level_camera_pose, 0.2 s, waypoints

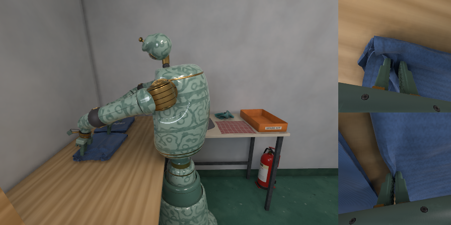R -494 516 1143, -25 97 1, -4 0 -100, 5. L -566 532 886, -28 96 0, 3 1 100, 17. Base. Camera 1357, -1 31 95, 100 4 0
R377629536475597501496500400005 L359633471472596500503501600017 B500500500

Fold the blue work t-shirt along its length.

R377629536476597502496501400000 L358633470472596501503499600006
